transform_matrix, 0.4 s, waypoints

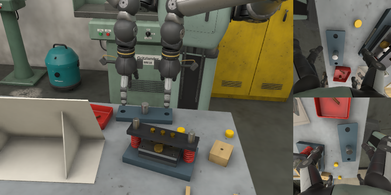R 445 -156 128, 0 0 -100, -97 -24 0, 103, tips 0 -61 145, 23 99 133, 0 60 147, -23 103 129. L 409 -11 129, 0 -1 -100, 97 24 0, 103, tips 0 61 145, 23 -102 129, 0 -60 147, -23 -102 130. Base. Camera 1183 178 610, -80 -28 -53, -34 94 2
right matrix: 0.243 -0.970 0.003 0.445 -0.970 -0.243 -0.002 -0.156 0.002 -0.002 -1.000 0.128; gripper: 0.103; thumb: 0.000 -0.061 0.145; index: 0.023 0.099 0.133; middle: 0.000 0.060 0.147; ring: -0.023 0.103 0.129
left matrix: -0.243 0.970 0.001 0.409 0.970 0.243 -0.005 -0.011 -0.006 0.000 -1.000 0.129; gripper: 0.103; thumb: 0.000 0.061 0.145; index: 0.023 -0.102 0.129; middle: 0.000 -0.060 0.147; ring: -0.023 -0.102 0.130
base: 0.000 0.000 0.000

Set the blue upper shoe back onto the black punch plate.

right matrix: 0.276 -0.961 -0.008 0.424 -0.961 -0.276 -0.007 -0.173 0.004 0.009 -1.000 0.063; gripper: 0.104; thumb: 0.000 -0.062 0.145; index: 0.023 0.102 0.129; ring: -0.023 0.102 0.129
left matrix: -0.280 0.960 -0.005 0.382 0.960 0.280 -0.006 -0.029 -0.004 -0.006 -1.000 0.063; gripper: 0.104; thumb: 0.000 0.062 0.145; index: 0.023 -0.101 0.130
